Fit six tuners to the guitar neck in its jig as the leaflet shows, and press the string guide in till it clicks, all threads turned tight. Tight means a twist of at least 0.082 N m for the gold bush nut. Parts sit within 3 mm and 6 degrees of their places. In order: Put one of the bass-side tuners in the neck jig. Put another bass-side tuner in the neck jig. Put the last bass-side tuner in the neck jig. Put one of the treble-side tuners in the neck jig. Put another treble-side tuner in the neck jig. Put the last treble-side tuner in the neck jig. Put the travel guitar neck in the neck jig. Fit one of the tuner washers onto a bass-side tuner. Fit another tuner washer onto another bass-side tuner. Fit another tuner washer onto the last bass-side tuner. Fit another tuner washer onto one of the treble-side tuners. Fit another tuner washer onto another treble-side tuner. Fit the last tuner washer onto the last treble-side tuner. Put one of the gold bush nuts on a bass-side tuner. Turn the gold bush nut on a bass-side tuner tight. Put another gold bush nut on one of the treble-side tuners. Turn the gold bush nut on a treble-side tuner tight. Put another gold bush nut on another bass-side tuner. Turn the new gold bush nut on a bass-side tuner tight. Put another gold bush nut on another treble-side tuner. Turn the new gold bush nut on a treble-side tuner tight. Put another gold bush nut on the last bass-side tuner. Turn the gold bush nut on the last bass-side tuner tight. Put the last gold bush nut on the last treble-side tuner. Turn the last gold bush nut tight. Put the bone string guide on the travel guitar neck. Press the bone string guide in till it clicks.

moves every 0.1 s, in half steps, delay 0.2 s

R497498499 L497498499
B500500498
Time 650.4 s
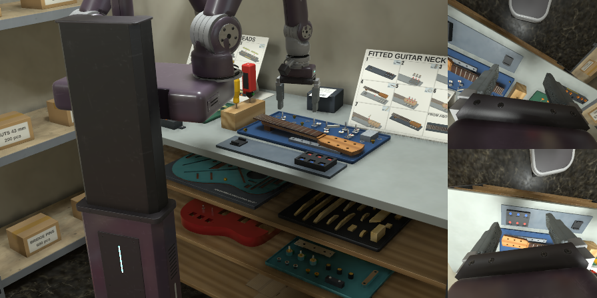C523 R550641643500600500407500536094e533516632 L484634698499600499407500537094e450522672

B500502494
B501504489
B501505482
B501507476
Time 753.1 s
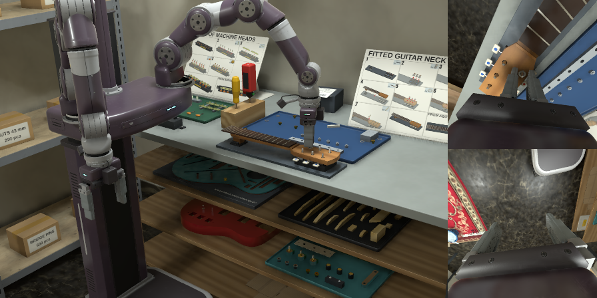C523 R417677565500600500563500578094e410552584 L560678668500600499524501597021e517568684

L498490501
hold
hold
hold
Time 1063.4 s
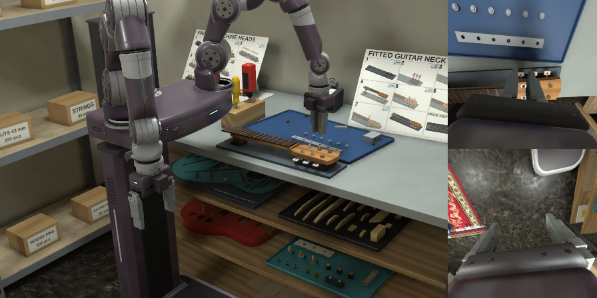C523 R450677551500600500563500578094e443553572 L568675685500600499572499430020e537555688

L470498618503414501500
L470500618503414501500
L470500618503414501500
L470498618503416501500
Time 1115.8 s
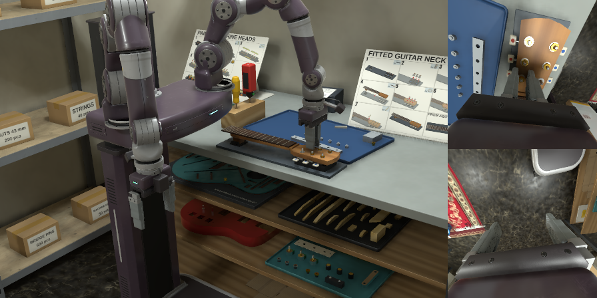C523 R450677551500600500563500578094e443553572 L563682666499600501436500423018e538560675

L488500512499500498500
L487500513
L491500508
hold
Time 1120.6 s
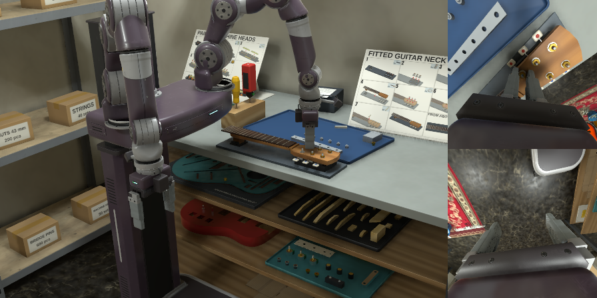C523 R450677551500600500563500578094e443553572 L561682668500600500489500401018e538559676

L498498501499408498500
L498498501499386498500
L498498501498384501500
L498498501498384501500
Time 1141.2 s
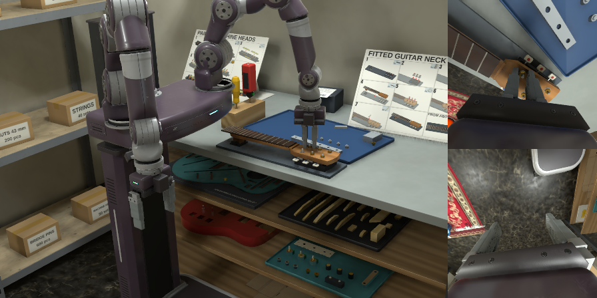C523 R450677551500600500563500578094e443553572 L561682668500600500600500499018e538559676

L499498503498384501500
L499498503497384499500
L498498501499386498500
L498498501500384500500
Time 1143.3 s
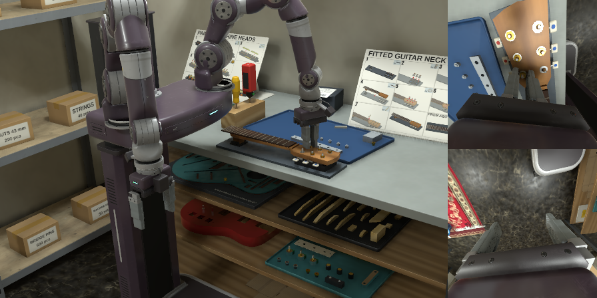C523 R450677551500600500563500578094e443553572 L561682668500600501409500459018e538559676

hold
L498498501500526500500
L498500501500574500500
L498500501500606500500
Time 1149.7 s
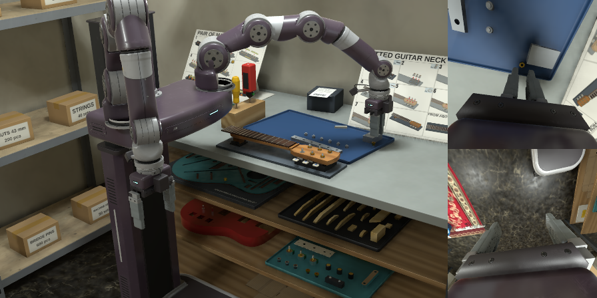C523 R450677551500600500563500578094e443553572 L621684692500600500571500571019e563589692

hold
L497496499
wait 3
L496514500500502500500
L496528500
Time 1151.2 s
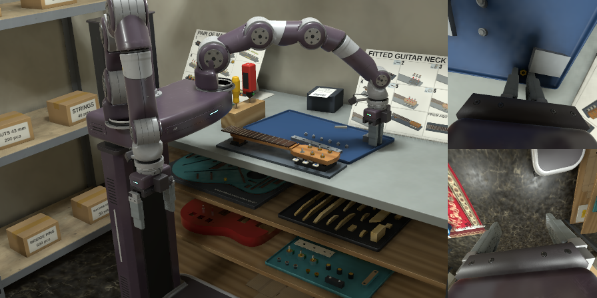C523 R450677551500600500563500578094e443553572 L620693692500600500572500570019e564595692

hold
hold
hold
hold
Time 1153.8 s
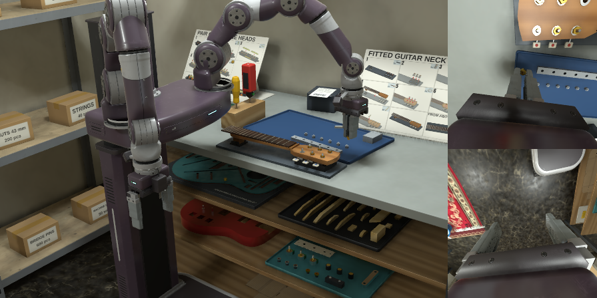C523 R446677554500600500563500578094e438553576 L590675669499600500436500577011e543565682

B479500500
hold
hold
hold
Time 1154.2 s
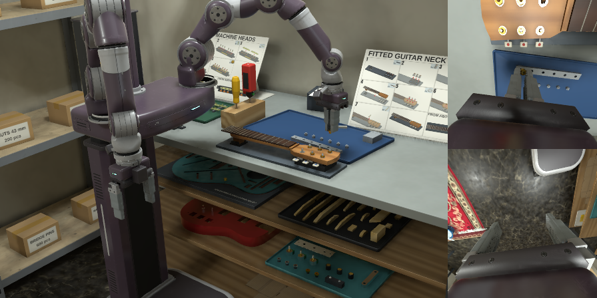C523 R436676562501600499563500578094e430553583 L580673677501600499436501577011e535566688

hold
hold
hold
hold
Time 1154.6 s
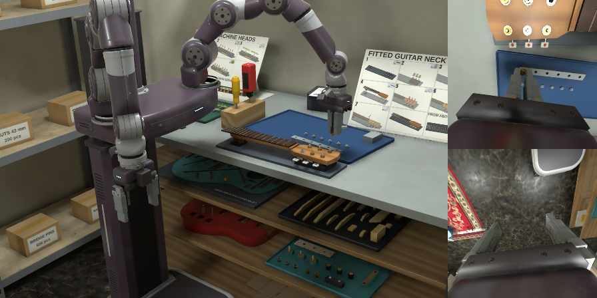C523 R438677561500600500563500578094e430553582 L582674676500600500436500577011e536565688

hold
L486490492500478500500
L467478484500454500500
L449470477500432500500
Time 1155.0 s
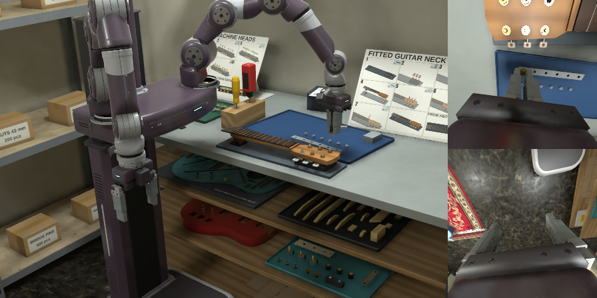C523 R438677561500600500563500578094e431553582 L581674675500600500432500573011e535565687

L441472472498416501500
L437482468498410501500
L437492468498408501500
L436496471498408501500
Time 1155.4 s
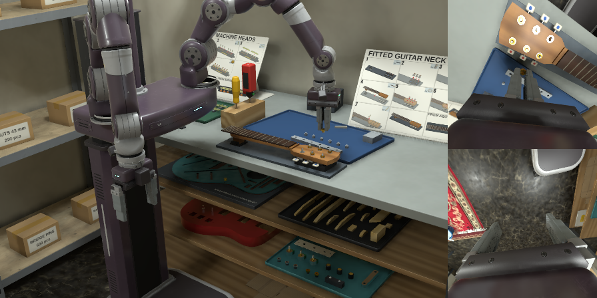C523 R438677561500600500563500578094e430553582 L569668669501600500403501523011e527557684

L437498472498412501500
L445500474498426501500
L455502480499440503500
L472512489498460501500
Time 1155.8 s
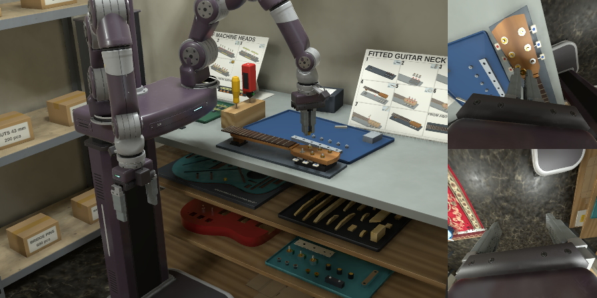C523 R438677561500600500563500578094e431553582 L556668663501600500408501460011e520553681

L485522495498480501500
L495528499500492500500
L500528500
L499518503
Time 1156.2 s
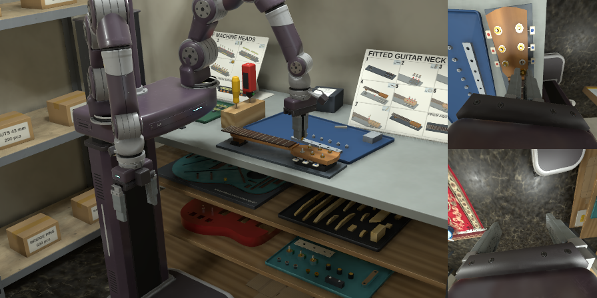C523 R438677561500600500563500578094e431553582 L552673661500600500418500443011e520555678

hold
hold
L498498501
L500500500
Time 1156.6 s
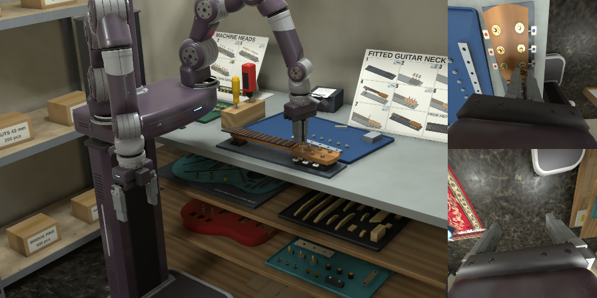C523 R438677561500600500563500578094e430553582 L552675661500600500418500443011e521557678

L502508499497500499500
L503518501
L501518502
L499512503
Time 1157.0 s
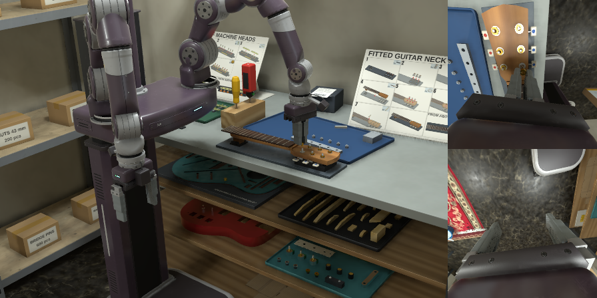C523 R438677561500600500563500578094e430553582 L553677661500600499418500443011e523559677

L498510501
L498510501
L498510501
L498510501
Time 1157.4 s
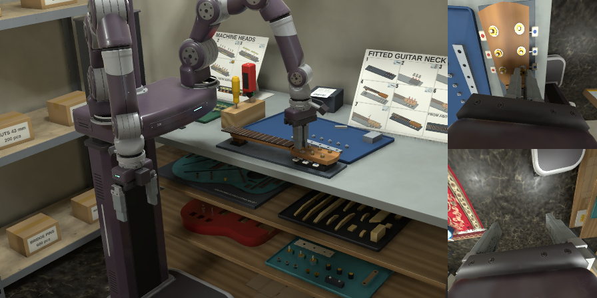C523 R438677561500600500563500578094e430553582 L553680661500600499418500443011e524560677

L498506501
L498506501
hold
hold
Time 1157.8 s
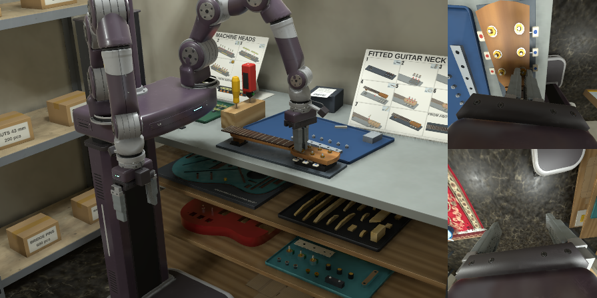C523 R438677561500600500563500578094e431553582 L553681661501600499418500443012e525561676

hold
L497504502498486501500
L497502502498480501500
L497502502500508500500
L498502501502536499500
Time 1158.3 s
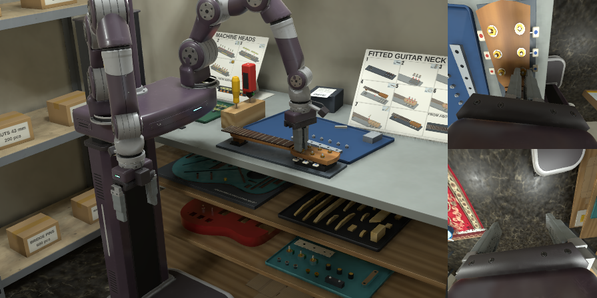C523 R438677561500600500563500578094e431553582 L553681661501600498421499438011e525561677

L498502501500508500500
L500502500498472501500
L500502500500494500500
L501502502500528500500
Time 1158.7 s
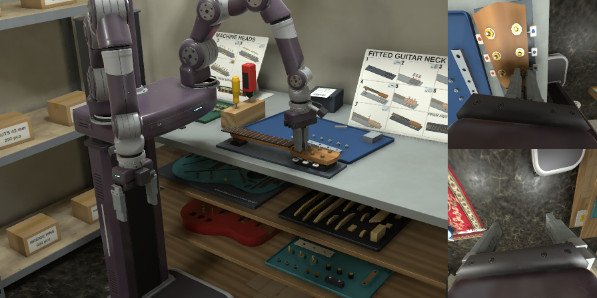C523 R438677561500600500563500578094e431553582 L553681661501600498418500442011e525562677

L499502503500506500500
L499502503500472500500
L498502504500494500500
L498502504500530500500
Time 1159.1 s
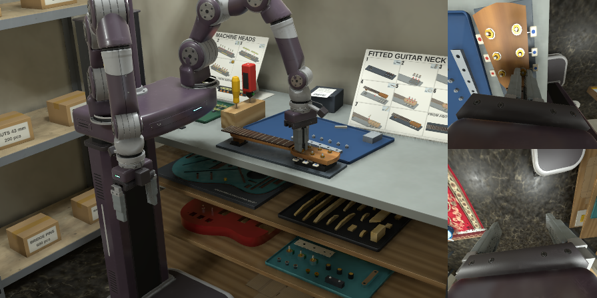C523 R438677561500600500563500578094e431553582 L553681661501600499418500442011e525562677

L498502504500520500500
L497504502500490500500
L498504501501484502500
L498504501
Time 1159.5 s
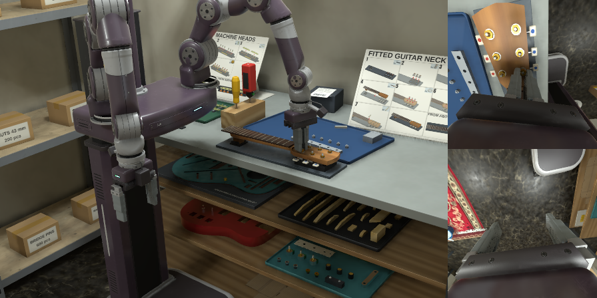C523 R438677561500600500563500578094e431553582 L553681661501600498415500447011e525561677

hold
hold
L497502502500486500500
L497502502500480500500
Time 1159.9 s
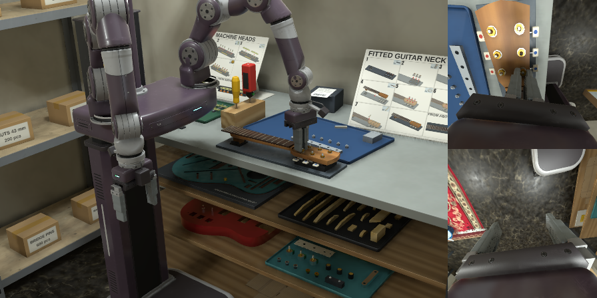C523 R438677561500600500563500578094e431553582 L553681661500600499418500443011e525562677

L498500504500508500500
L499500505500536500500
L500500504500508500500
L499500503500470500500
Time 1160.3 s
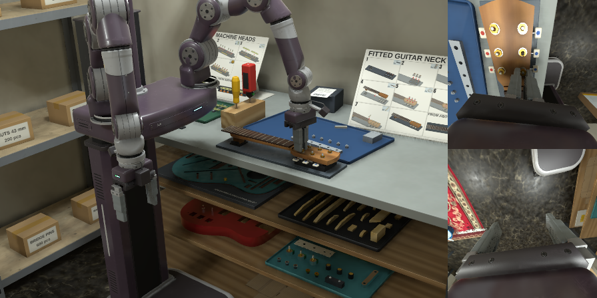C523 R438677561500600500563500578094e431553582 L553681661501600499417500444011e525561677

L500500500500492500500
L502500499500528500500
L500500500500506500500
L499500498500470500500
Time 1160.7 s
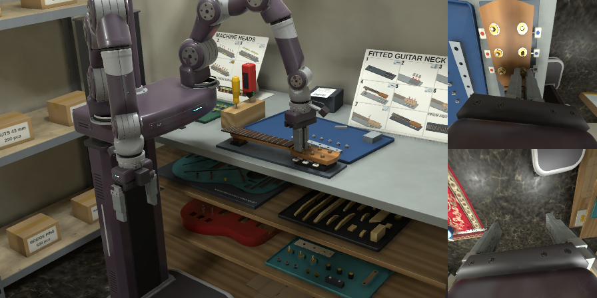C523 R438677561500600500563500578094e430553582 L553681661500600499417500444011e525562677

L497500499500494500500
L496502500499532498500
L497502502499518498500
L498504504500490500500
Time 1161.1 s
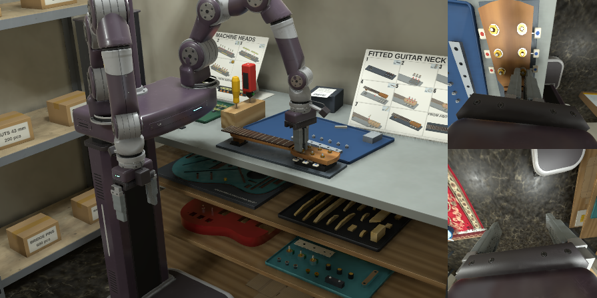C523 R438677561500600500563500578094e431553582 L553681661501600499417500444011e525561676

L499504503501484502500
hold
hold
L497502502498486501500
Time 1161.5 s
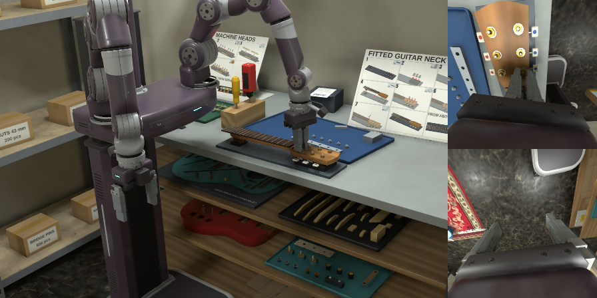C523 R438677561500600500563500578094e431553582 L553682661501600499418500443011e525562676

L495500503498480501500
L497500502500508500500
L497500499502534499500
L499500498500506500500
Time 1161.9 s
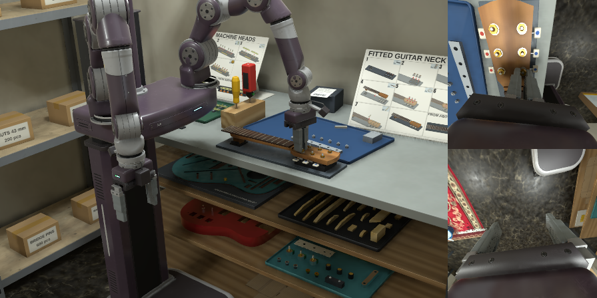C523 R438677561500600500563500578094e431553582 L553682661501600498422499438011e525561677

L499500498498472501500
L500500500500494500500
L504500502500528500500
L502500503500506500500
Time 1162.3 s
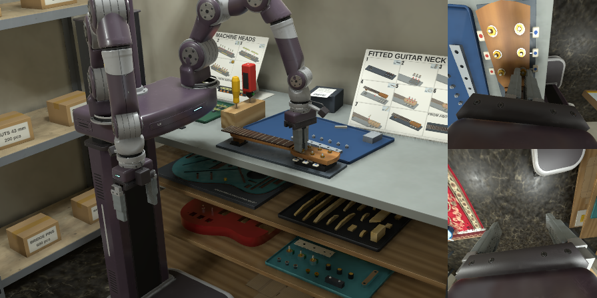C523 R438677561500600500563500578094e431553582 L553682661501600499421500438011e525562676

L500500504500472500500
L498500504500494500500
L498500504500532500500
L497500502500520500500
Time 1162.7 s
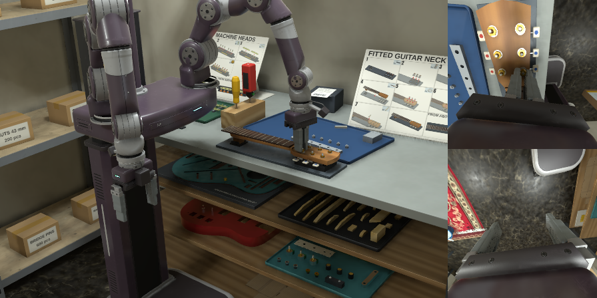C523 R438677561500600500563500578094e430553582 L553682661500600499421500438011e525562677

L497500499500490500500
L497500499500484500500
L498500501
hold
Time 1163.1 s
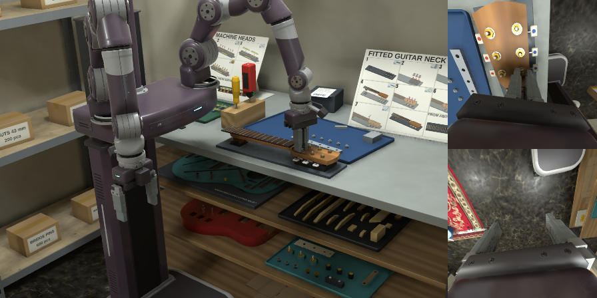C523 R438677561500600500563500578094e430553582 L553682661500600499417500444011e525562676

hold
hold
L502498503499548498500
L505498504499596498500
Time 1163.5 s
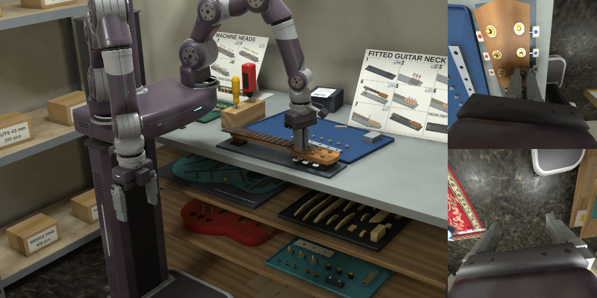C523 R438677561500600500563500578094e430553582 L553682661500600499418500443011e525562676

L507498503502612499500
L505498501502612499500
L506498499501614497500
L506498499501614497500
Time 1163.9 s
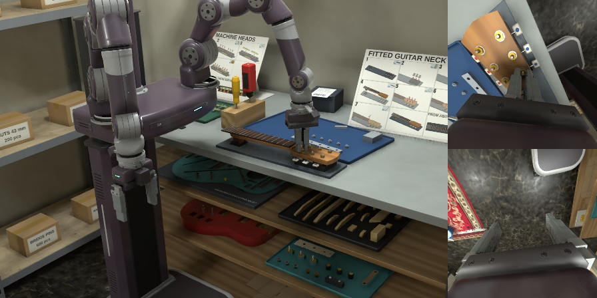C523 R438677561500600500563500578094e430553582 L554682661500600499400500506011e526563677

L505498497501614497500
L504498495501614497500
L501498495501614497500
L501498495501614497500
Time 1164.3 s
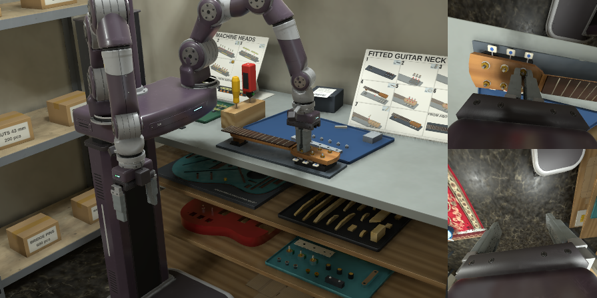C523 R438677561500600500563500578094e430553582 L555682661500600499439501580011e526563676

L499496494502614499500
L499496494502614499500
L497498495501612497500
L495498496499612498500
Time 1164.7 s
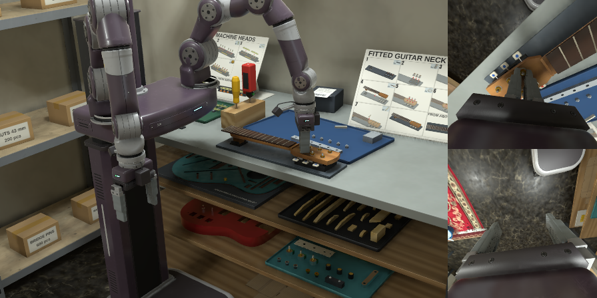C523 R438677561500600500563500578094e430553582 L555682659500600499521501598011e526563675

L493496497502614499500
L493496497502614499500
L492498498501614497500
L493496500501614497500
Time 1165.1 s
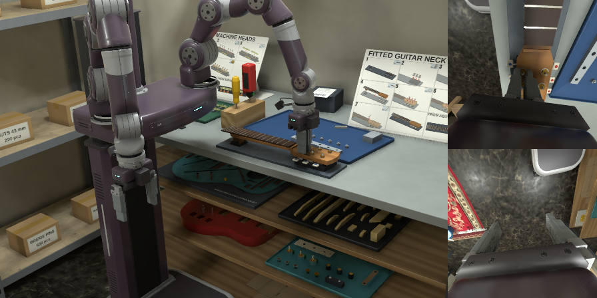C523 R438677561500600500563500578094e430553582 L555682658500600499587500549011e525563675

L491496501502614499500
L492498502502614499500
L493498504501614497500
L494496506501614497500
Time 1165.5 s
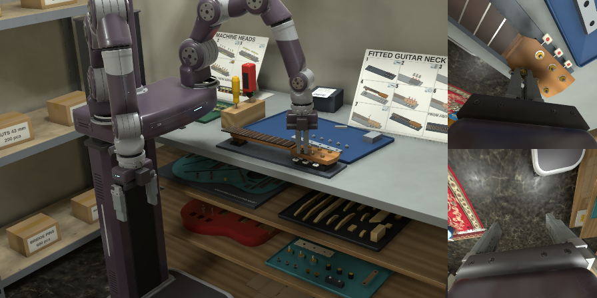C523 R438677561500600500563500578094e430553582 L553682658500600499594500466011e524563675

L495496508501614497500
L495498508501614497500
L498498508501614497500
L498496508502608499500
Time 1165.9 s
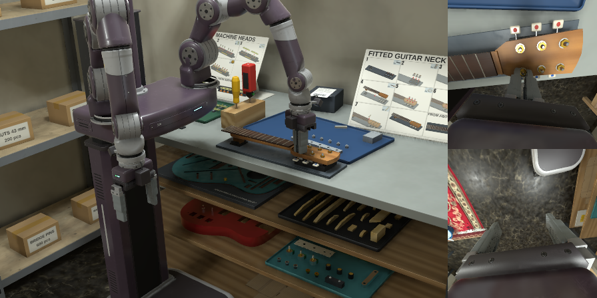C523 R438677561500600500563500578094e430553582 L552682659500600499536498407011e524562675

L499496505502568499500
hold
hold
hold
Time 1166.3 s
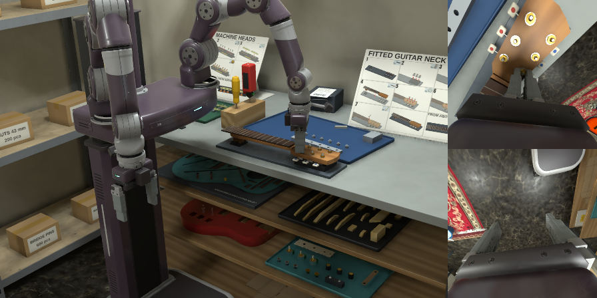C523 R438677561500600500563500578094e430553582 L552682660500600499475499403011e524562676

L498498501500502500510
L498498501500502500507
hold
hold
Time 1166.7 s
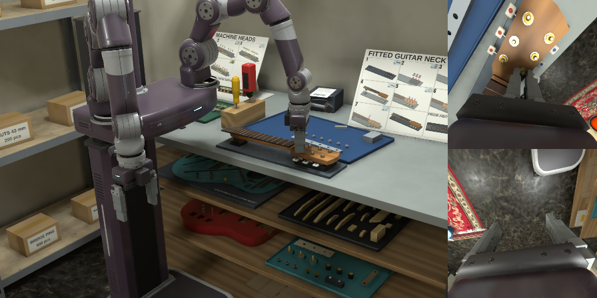C523 R438677561500600500563500578094e430553582 L552682660500600499474499404021e524562676

L503498501
L509498499
L511500498500474500500
L507500500498426501500
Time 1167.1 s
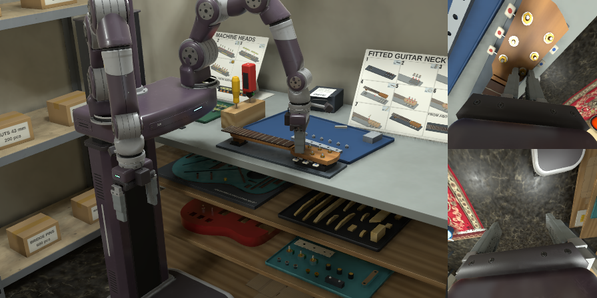C523 R438677561500600500563500578094e430553582 L552682660500600499474499404018e524563676

L501498502498394501500
L498498501498386501500
L498498501498384501500
L498498501498384501500
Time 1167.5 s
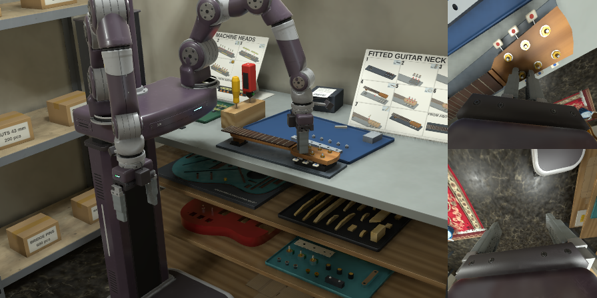C523 R438677561500600500563500578094e430553582 L554682660500600499530499405018e525563676

L499498503499384503500
L499498503499384503500
L498500501498384501500
L498500501498384501500
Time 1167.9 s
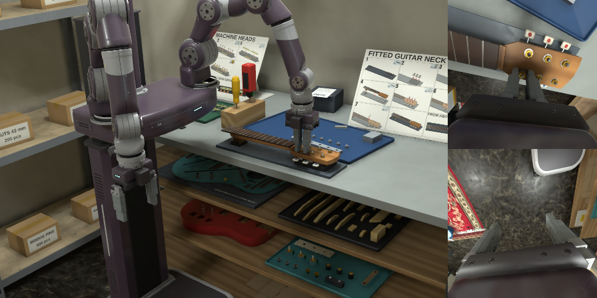C523 R438677561500600500563500578094e430553582 L554682660500600499593499462018e525563676

L498498501499384503500
L498498501499384503500
L498498501498386501500
L499498503498384501500
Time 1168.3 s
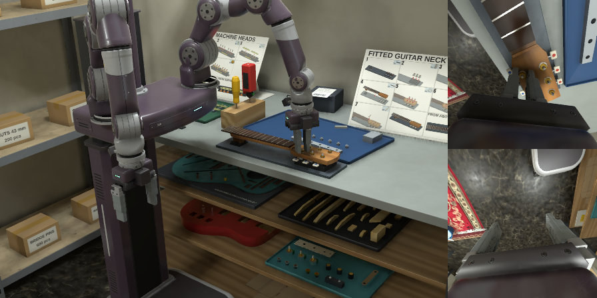C523 R438677561500600500563500578094e430553582 L554682660500600499588500547018e525563676

L499498503498384501500
L498498501498384501500
L498498501498384501500
L498500501497384502500
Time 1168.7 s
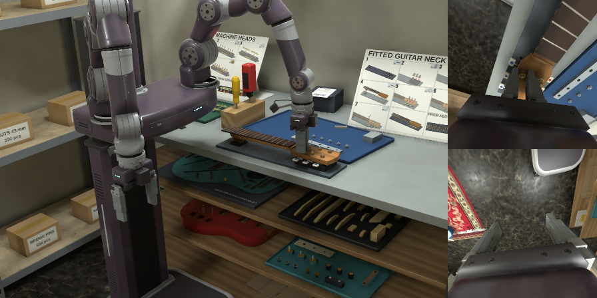C523 R438677561500600500563500578094e430553582 L554682660501600499521501598018e525563676

L498500501497384502500
L499498503498384501500
L499498503499384503500
L498498501499386503500
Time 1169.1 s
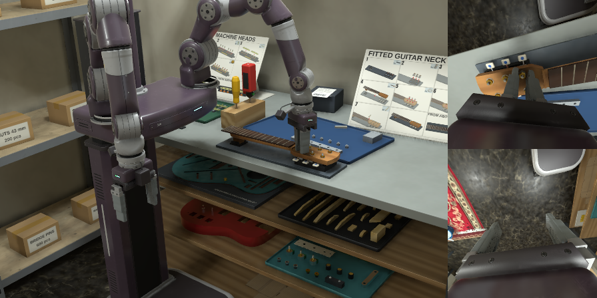C523 R438677561500600500563500578094e430553582 L554682660500600499439501579018e525563676

L498498501498384501500
L500498500498384501500
L498498501498410501500
L498500501500458500500
